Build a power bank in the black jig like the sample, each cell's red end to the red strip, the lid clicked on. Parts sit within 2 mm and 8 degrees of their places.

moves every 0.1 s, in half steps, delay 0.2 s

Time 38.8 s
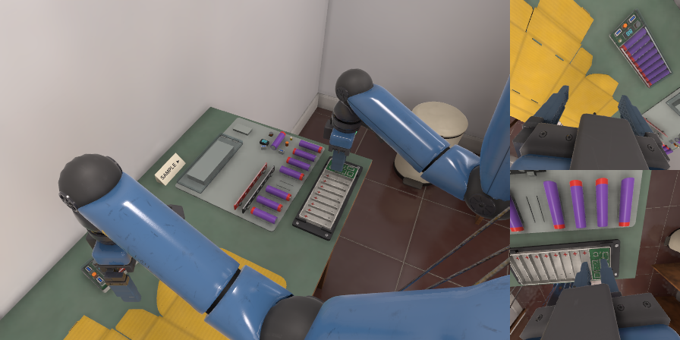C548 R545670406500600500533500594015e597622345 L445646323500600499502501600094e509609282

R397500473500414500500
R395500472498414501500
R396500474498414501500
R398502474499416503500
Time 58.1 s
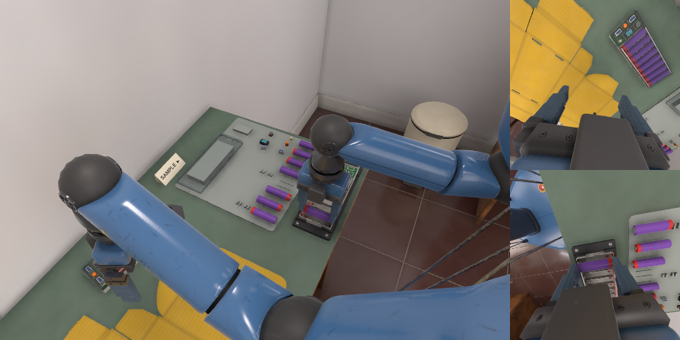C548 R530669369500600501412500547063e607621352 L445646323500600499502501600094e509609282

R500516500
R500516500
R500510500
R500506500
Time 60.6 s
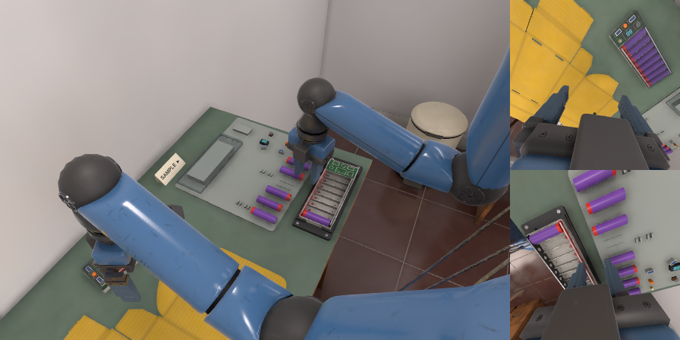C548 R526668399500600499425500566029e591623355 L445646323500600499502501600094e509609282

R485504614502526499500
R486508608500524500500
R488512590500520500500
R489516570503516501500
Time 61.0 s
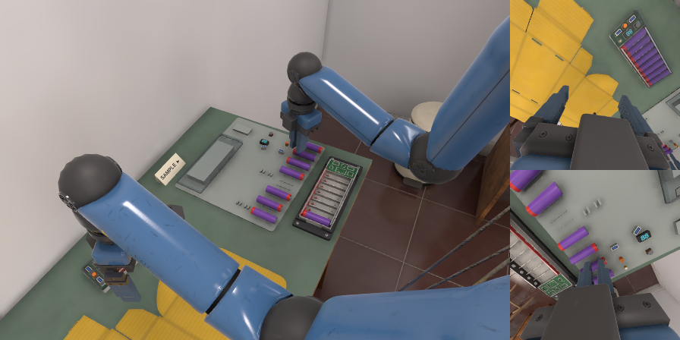C548 R522669424500600500439500579013e577622368 L445646323500600500502500600094e509609282

R493514543503510501500
R498510518
R499504506
hold
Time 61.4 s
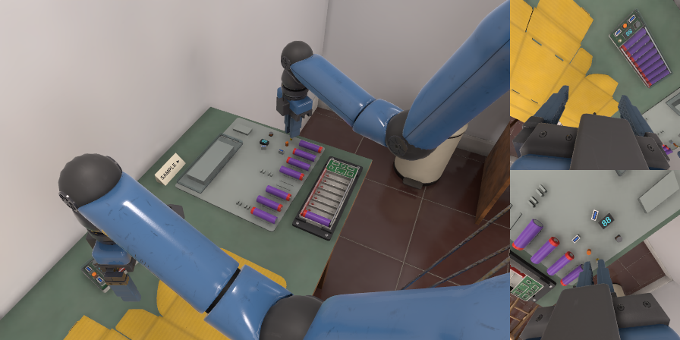C548 R520672440500600500449500586013e570619378 L444646323500600499502501600094e509609282

hold
R499506498
R499510498
R500520500
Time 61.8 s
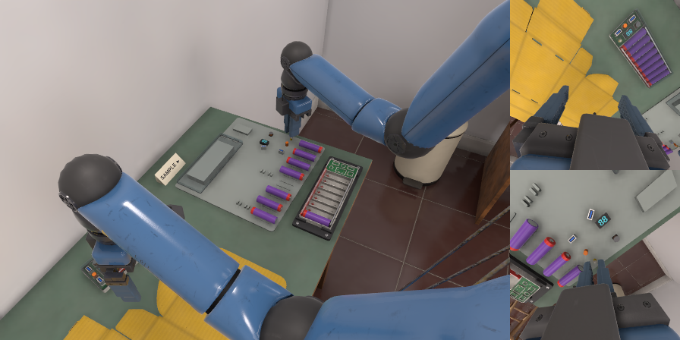C548 R520673440500600500449500586013e570618378 L445646323500600499502501600094e509609282

R500526500
R502520499
R502508499500500500487
R500502500
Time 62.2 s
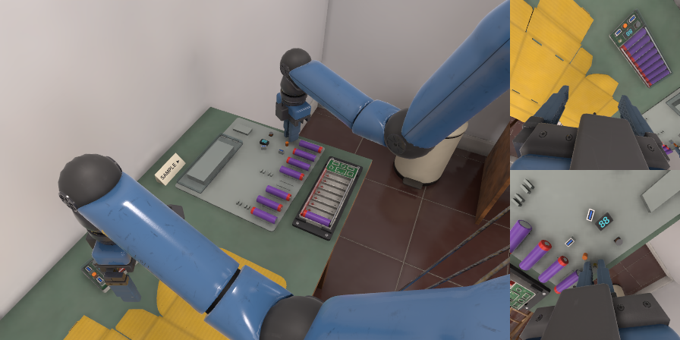C548 R520677440500600500449500586013e570618378 L445646323500600499502501600094e509609282

hold
hold
hold
hold
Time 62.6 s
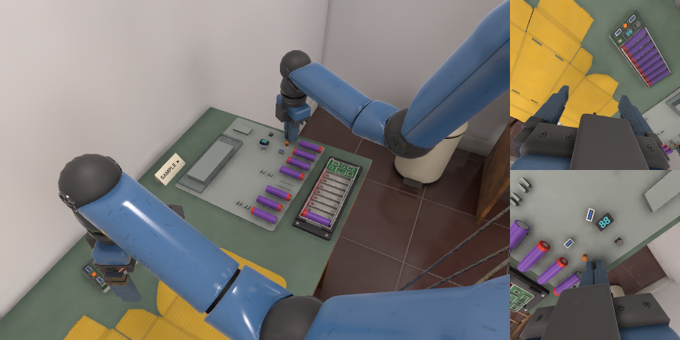C548 R520678440500600500449500586006e570618378 L445646323500600499502501600094e509609282

R502498499
R502492499
R500482500
R500472500
R502466499
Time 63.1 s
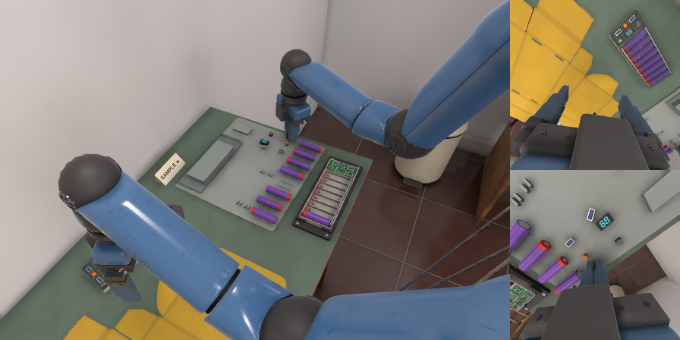C548 R520677440500600500449500586006e570619378 L445646323500600499502501600094e509609282

R506472491
R516482477
R537488451
R560492424
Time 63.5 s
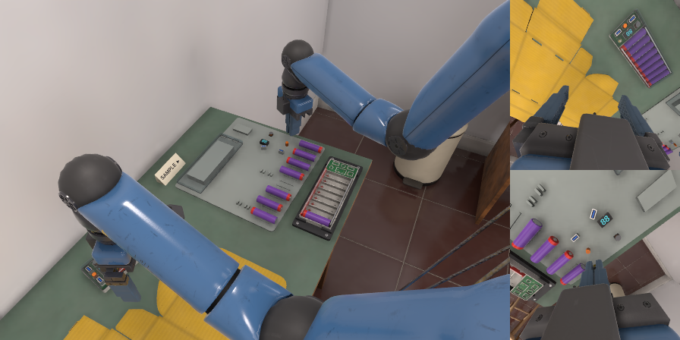C548 R521671439500600500449500586006e571619378 L444646323500600499502501600094e509609282

R572498406
R576502401
R566506415
R550508435
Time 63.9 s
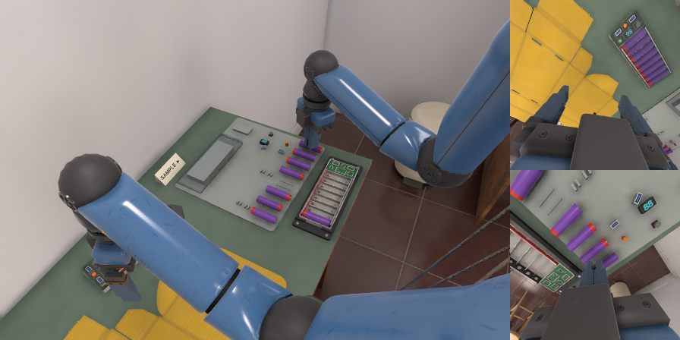C548 R534670422500600500449499586006e582623363 L445646323500600499502501600094e509609282

R531508460
R514508481
hold
R502502499
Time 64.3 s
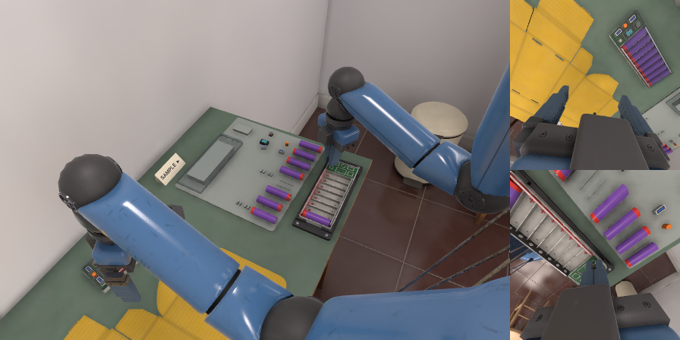C548 R544671409500600500449500586006e594622349 L445646323500600499502501600094e509609282

hold
hold
hold
R500506500
R500512500
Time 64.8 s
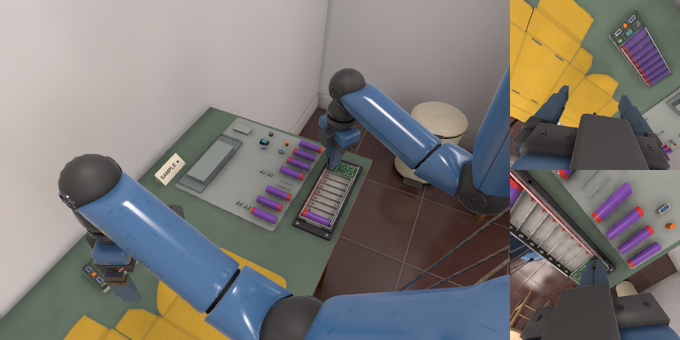C548 R544671409500600500449500586006e595622348 L445646323500600499502501600094e509609282

R500512500
R500508500
R500506500
R500504500
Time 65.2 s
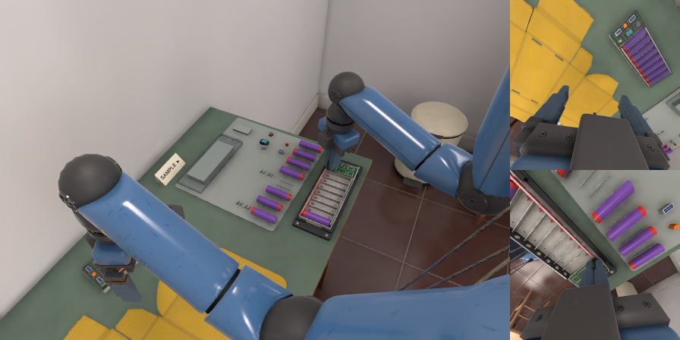C548 R544674409500600500449500586006e595622348 L445646323500600499502501600094e509609282

hold
hold
hold
hold
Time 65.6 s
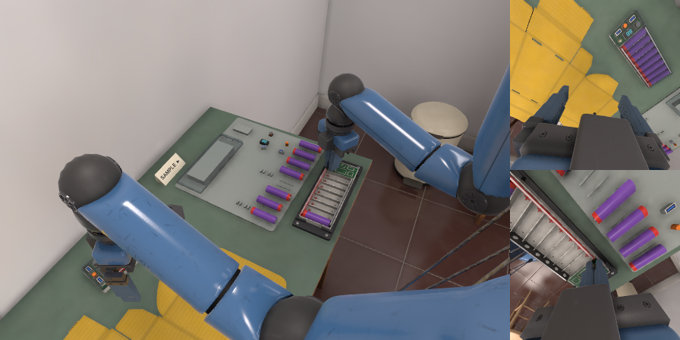C548 R544674409500600500449500586006e595622348 L445646323500600499502501600094e509609282

hold
R500500500500500500510
R500500500500500500505
hold
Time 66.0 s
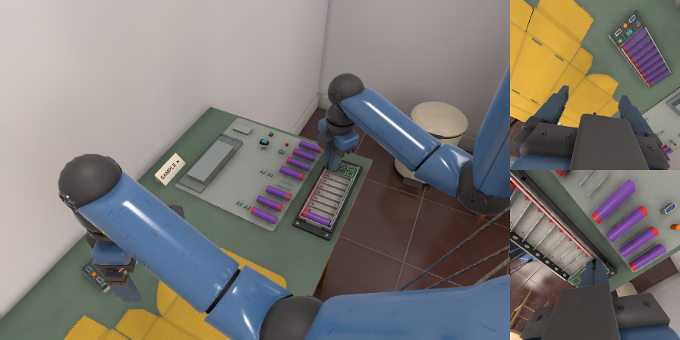C548 R544674409500600500449500586006e595622348 L445646323500600499502501600094e509609282

hold
R500498500
R502486499
R499476498
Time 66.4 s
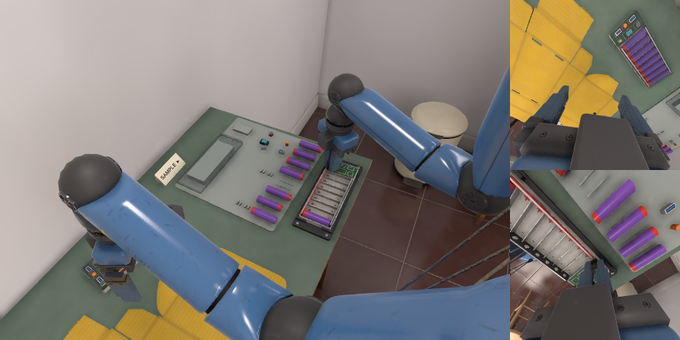C548 R544674409500600500449500586011e595622348 L445646323500600499502501600094e509609282

R492478503500494500500
R478484510500486500510
R451490523500466500500
R422494538500446500500
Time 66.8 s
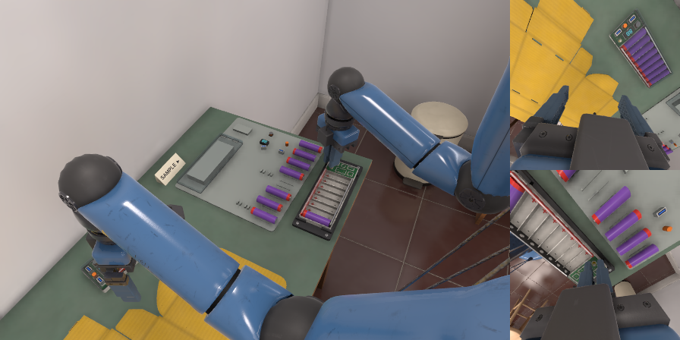C548 R542670409500600500446500584011e594622349 L445646323500600499502501600094e509609282

R403498546500432500500
R395500549500426500500
R394502550500426500500
R400504548500430500500
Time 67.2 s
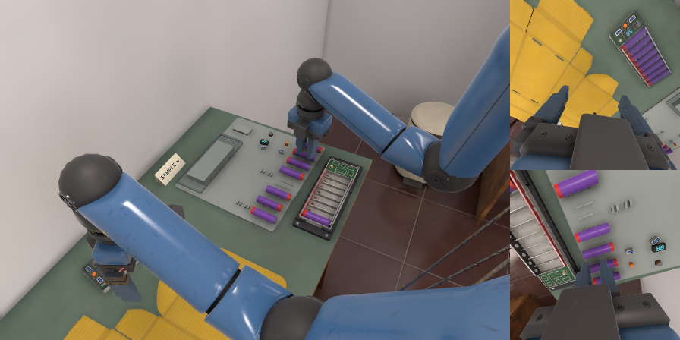C548 R525670418500600500416500554021e584623361 L445646323500600499502501600094e509609282

R414508541501440502500
R436512531501454502500
R462512518501472502500
R482508509501486502500
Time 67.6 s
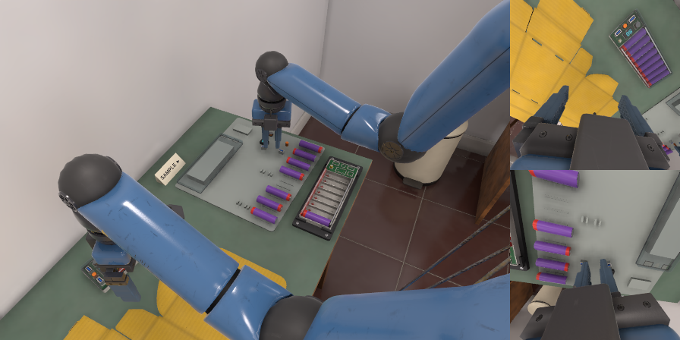C548 R504671427501600500400501507021e566618375 L444646323500600499502501600094e509609282

R495504503
hold
hold
hold
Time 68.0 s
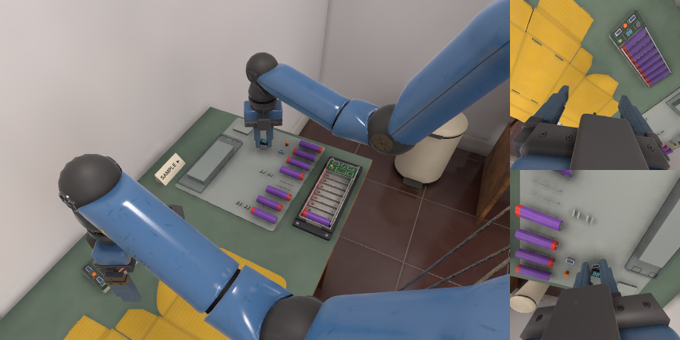C548 R500673429500600500400500497021e561616378 L445646323500600499502501600094e509609282

R500506500
R500514500
R502516499
R502516499
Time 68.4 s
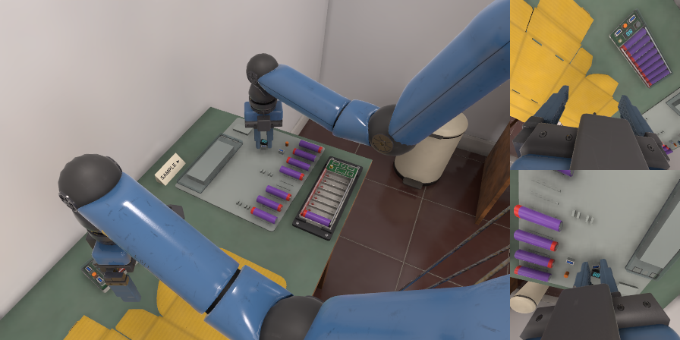C548 R500674429500600500400500497021e562616378 L445646323500600499502501600094e509609282

R502514499
R500510500
hold
R500502500500500500489
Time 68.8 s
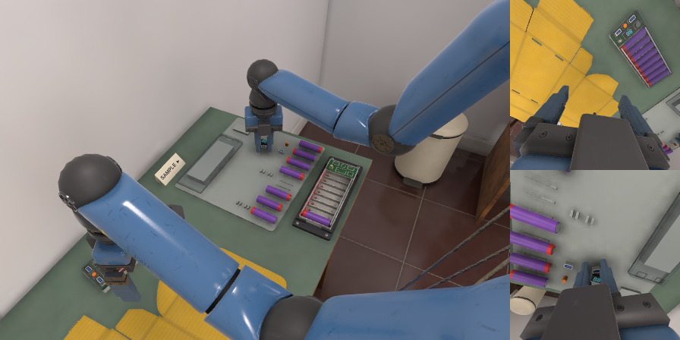C548 R500677429500600500400500497021e562616378 L445646323500600499502501600094e509609282

hold
hold
hold
hold
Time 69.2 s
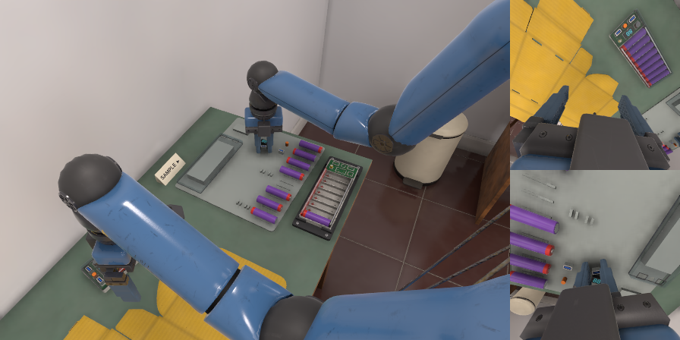C548 R500678429500600500400500497015e562616378 L445646323500600499502501600094e509609282

hold
R500498500500500500494
R500492500
R500482500500500500504
R502472499
R502468499
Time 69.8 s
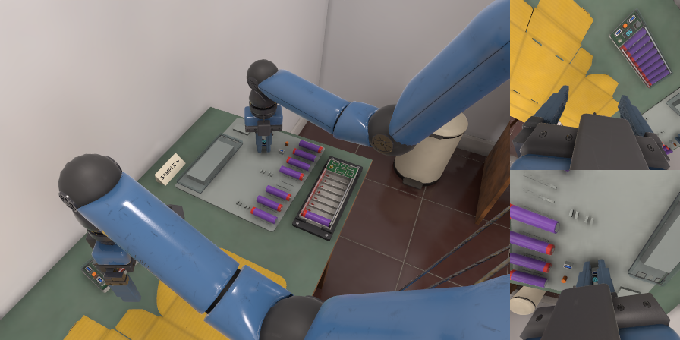C548 R500677429500600500400500497014e562616378 L445646323500600499502501600094e509609282

R509472496499502498500
R521480491499506498500
R549488479500512500500
R577492468500520500500
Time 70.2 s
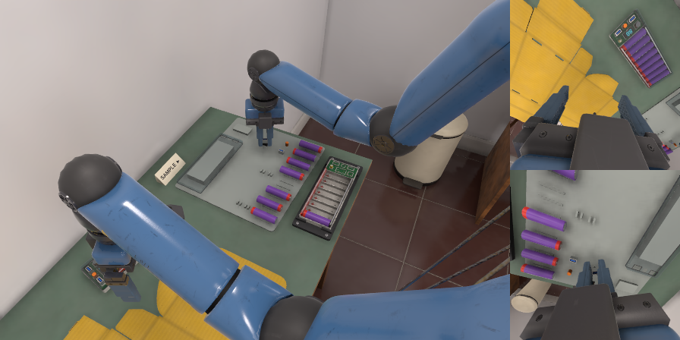C548 R501670429500600500400500499014e562616378 L445646323500600499502501600094e509609282

R596496457500526500500
R604498454500528500500
R609500454500528500500
R607500455499530498500
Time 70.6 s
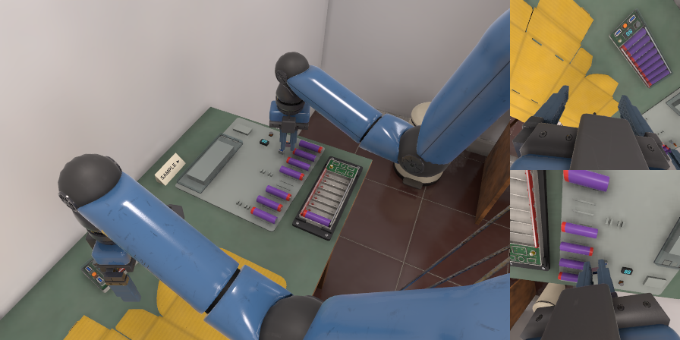C548 R519669421500600500401500515014e574621369 L445646323500600499502501600094e509609282

R604502454499530498500
R599506458499526498500
R584508463499522498500
R552506477502514499500
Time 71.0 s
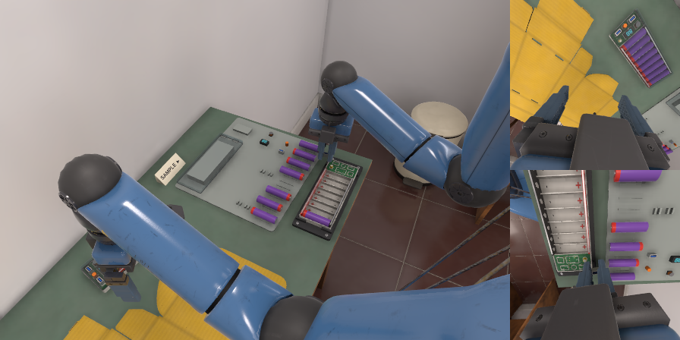C548 R543669411500600500407500537014e591623353 L445646323500600499502501600094e509609282

R519502492502506499500
hold
hold
hold
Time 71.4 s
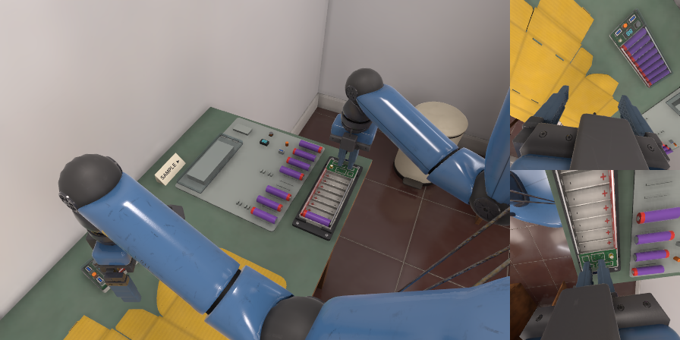C548 R552670407500600500411500545014e598621342 L445646323500600500502500600094e509609282

hold
R497500502 B498500500
R491500504 B494500500
R484500506 B491500500
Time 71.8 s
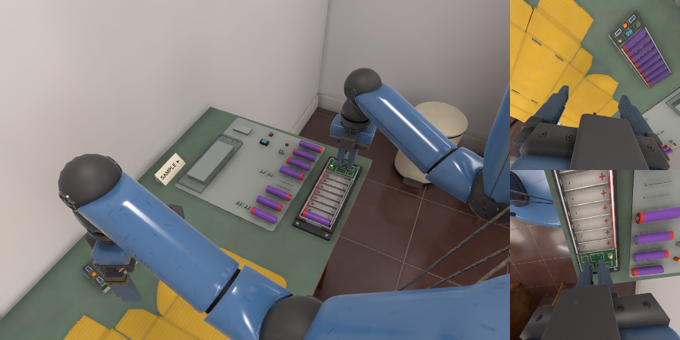C548 R552670407500600500411500545014e598621343 L445646323500600499502501600094e509609282

R483498507 B489500500
R483498507 B489500500
R484500506 B490500500
R486500504 B493500500
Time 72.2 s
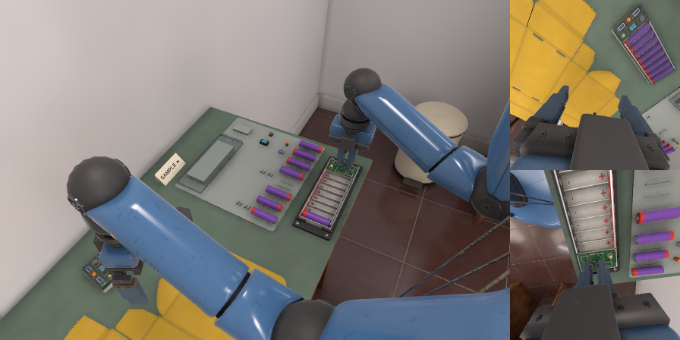C548 R552670407501600500411500545014e600622344 L448646322500600499502501600094e513609281

hold
hold
hold
hold
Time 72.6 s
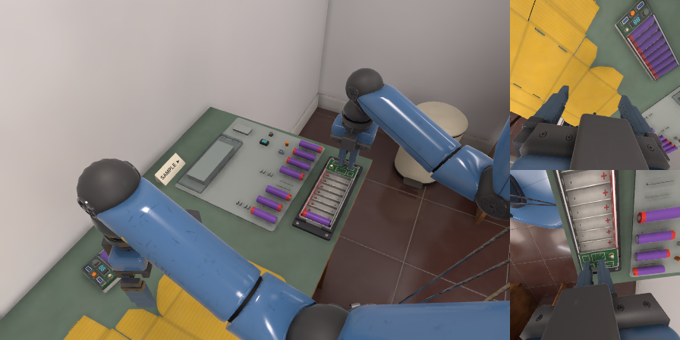C548 R552670407500600500411500545014e601622345 L451646321500600500502501600094e516609279

hold
hold
R509500496500502500500
R516500494500506500500
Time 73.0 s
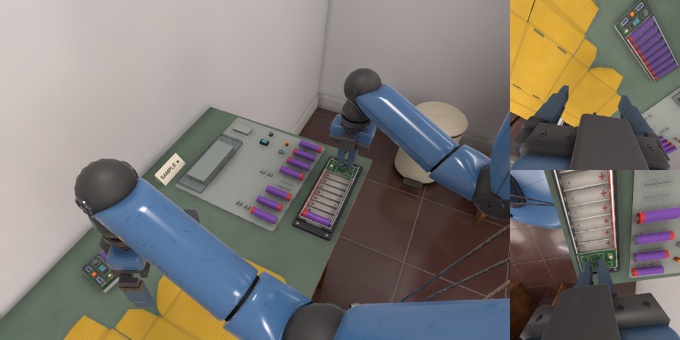C548 R552670407500600500411500545014e601622345 L450646321500600499502501600094e515609280

R516500494
R514502496
hold
hold
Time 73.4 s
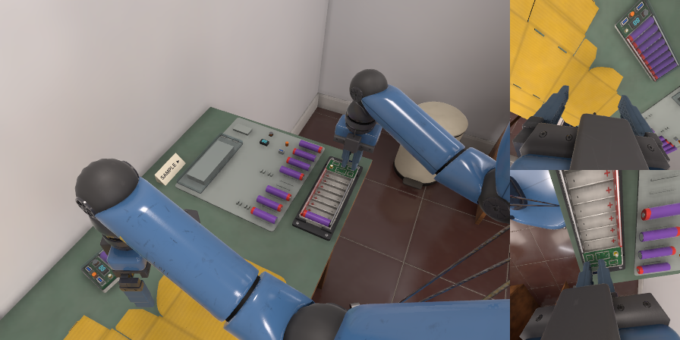C548 R555670406500600500412500547014e602622343 L451646321500600499502501600094e515609280

R500500500
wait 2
R500508500
R500514500
R500514500
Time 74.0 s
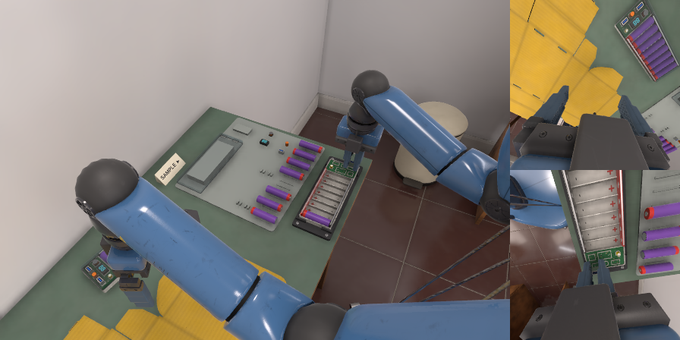C548 R555671406500600500412500547014e603622342 L451646321500600499502501600094e515609280

R500508500
R500506500
hold
R500502500
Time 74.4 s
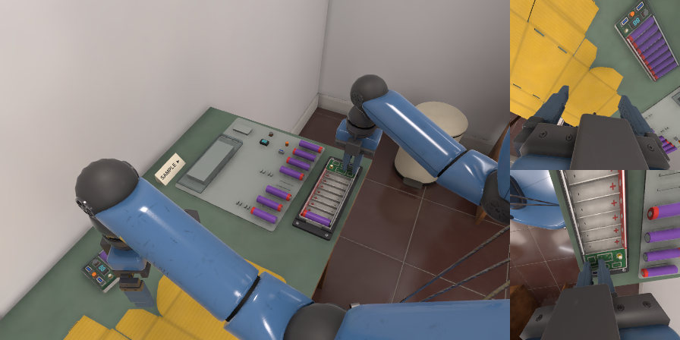C548 R555673406500600500412500547014e603622342 L451646321500600499502501600094e515609280

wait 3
R500500500500500500510
R500500500500500500504
hold
hold
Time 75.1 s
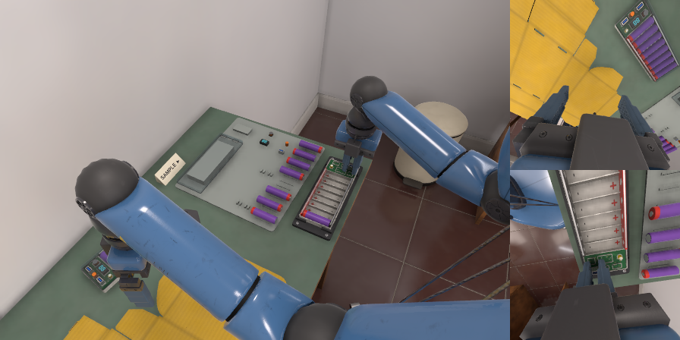C548 R555674406500600500412500547014e603622342 L451646321500600499502501600094e515609280

hold
hold
R502492499
R502480499
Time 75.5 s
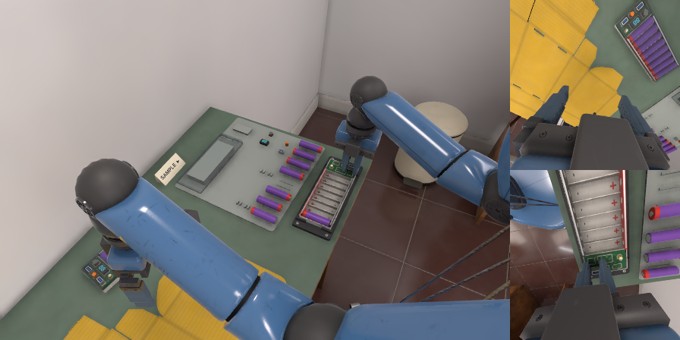C548 R555674406500600500412500547018e603622342 L451646321500600499502501600094e515609280

R497476502
R487480509500496500500
R468488524500490500500
R442492543500484500500
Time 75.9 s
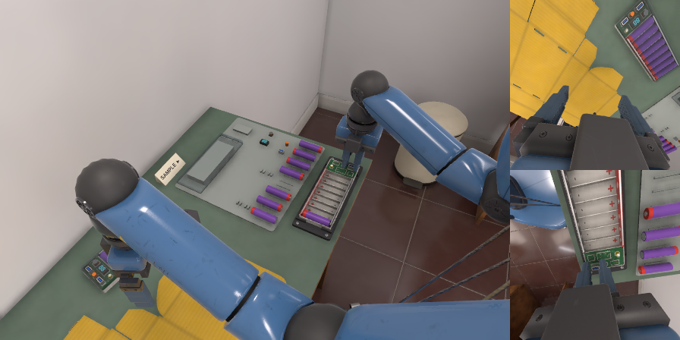C548 R555670406500600500412500547018e603622343 L451646321500600499502501600094e515609280

R423494561500478500500
R410498570500474500500
R405500573500472500500
R403498575500472500500
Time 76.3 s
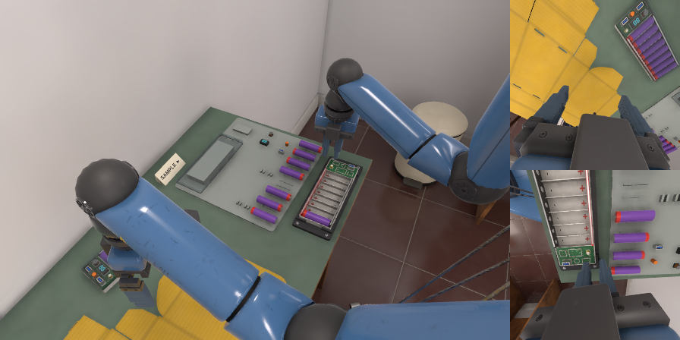C548 R541669417501600500406500534018e594623354 L451646321500600499502501600094e515609280

R406500572501474502500
R408502571499474503500
R418506565499476503500
R432512553501480502500
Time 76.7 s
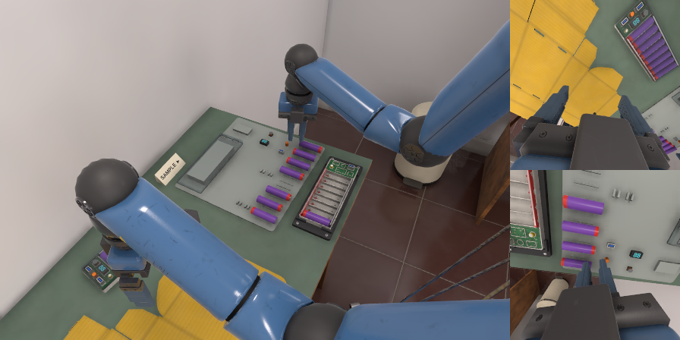C548 R520669433501600500401501513018e576619373 L451646321500600499502501600094e515609280

R454514536501486502500
R475510519501492502500
R490506507
hold
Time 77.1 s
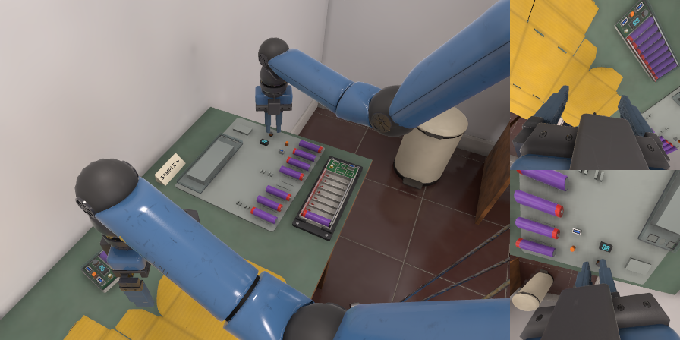C548 R506672444500600499400500500018e563611386 L450646321500600499502501600094e515609279

hold
hold
hold
R501508502
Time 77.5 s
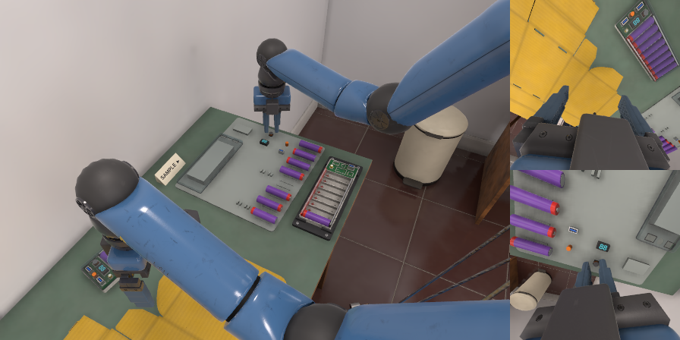C548 R506672444500600500400500499018e562610387 L451646321500600499502501600094e515609280

R502516499502502499500
R502518499
R500516500
R500512500
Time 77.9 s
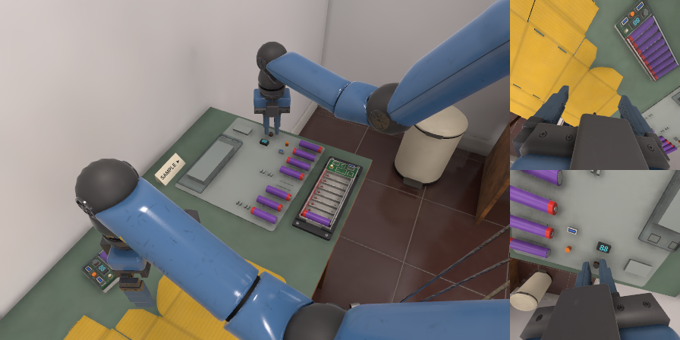C548 R506675444500600501400500500018e562610387 L451646321500600499502501600094e515609280

R500510500
hold
R500502500500500500489
hold
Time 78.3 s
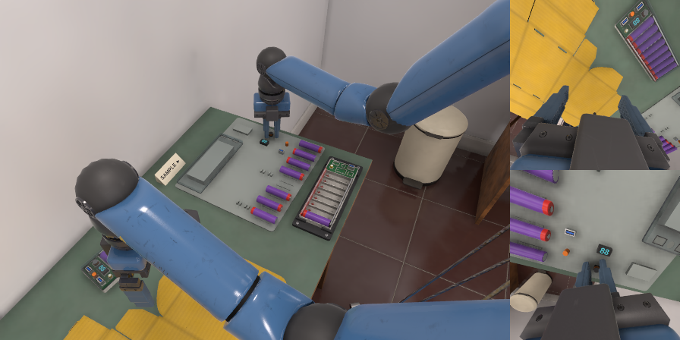C548 R506678444500600501400500500018e562610387 L451646321500600499502501600094e515609280

hold
hold
hold
hold
hold
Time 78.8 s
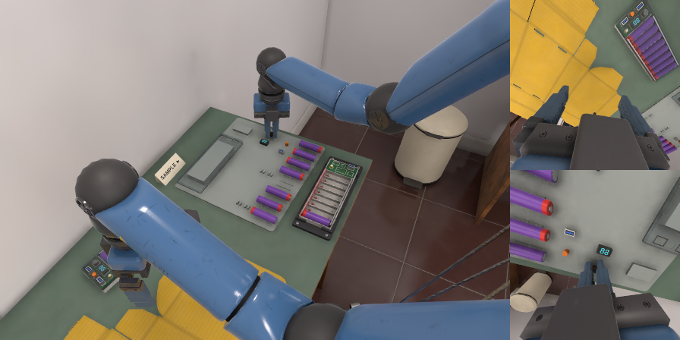C548 R506678444500600501400500500010e561610387 L451646321500600499502501600094e515609280

R500492500500500500497
R500482500500500500497
R502472499500500500497
R503466498500500500497
R508470494500500500497
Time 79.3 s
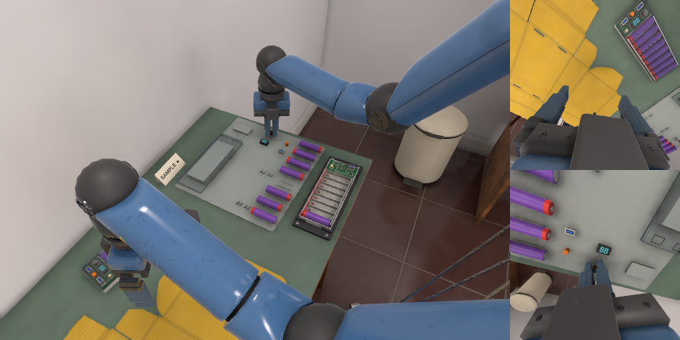C548 R506676444500600501400500500010e561610387 L451646321500600499502501600094e515609280

R519476485500500500497
R544484461500500500497
R568490440499498498497
R585496426499498498497
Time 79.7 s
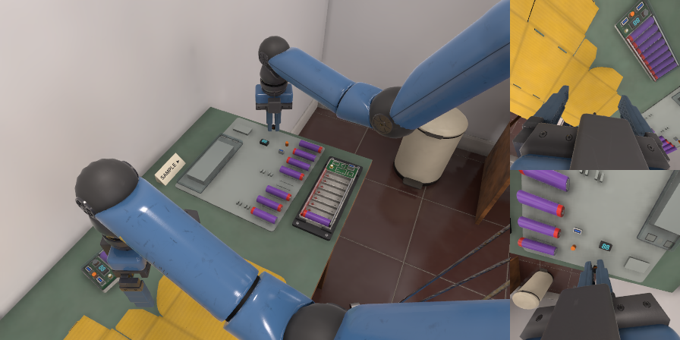C548 R508670442500600501400500500010e564612385 L451646321500600499502501600094e515609280

R595498419500498500497
R599500414498498501497
R597502415497498499497
R594504418499498498497
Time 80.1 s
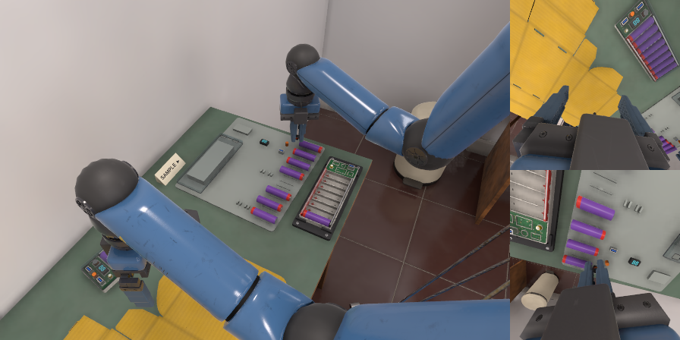C548 R525668427500600501400500499010e580621369 L451646321500600499502501600094e515609280

R591506420499498498497
R578506433
R559508451500498500497
R535508469
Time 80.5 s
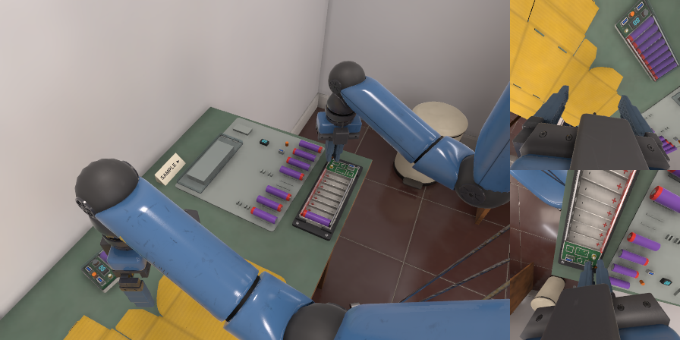C548 R546669409500600500400500497010e598623350 L451646321500600499502501600094e515609280

R516506484
R507504496
hold
R500502500
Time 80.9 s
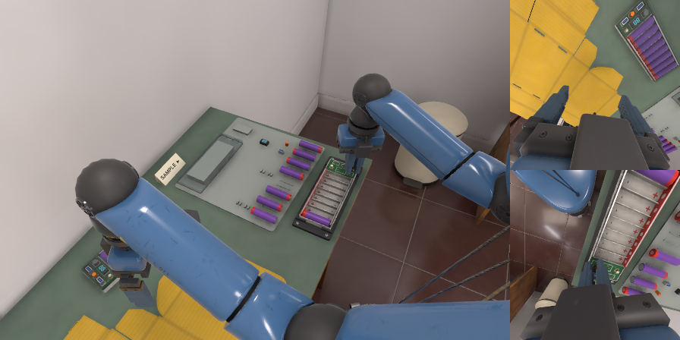C548 R555670401500600500400500497010e606621340 L451646321500600499502501600094e515609280

hold
hold
hold
R500508500500498500500
